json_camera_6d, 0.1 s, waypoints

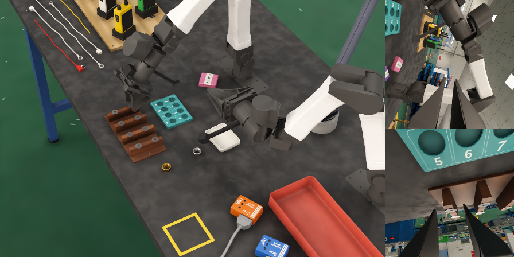R -179 -74 1912, -58 74 35, 45 64 -62, 44. L 49 -95 1740, -47 -66 58, -6 -63 -77, 15. Camera 2207, 1 -70 -71
{"right": {"position": [-0.179, -0.074, 1.912], "rotation": [0.685, 0.202, 0.700, 0.447, 0.643, -0.622], "gripper": 0.044}, "left": {"position": [0.049, -0.095, 1.740], "rotation": [-0.881, 0.398, -0.255, -0.064, -0.634, -0.770], "gripper": 0.015}}

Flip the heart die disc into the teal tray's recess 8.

{"right": {"position": [-0.179, -0.073, 1.913], "rotation": [0.680, 0.204, 0.704, 0.450, 0.643, -0.620], "gripper": 0.044}, "left": {"position": [0.049, -0.095, 1.740], "rotation": [-0.877, 0.410, -0.252, -0.073, -0.631, -0.772], "gripper": 0.016}}
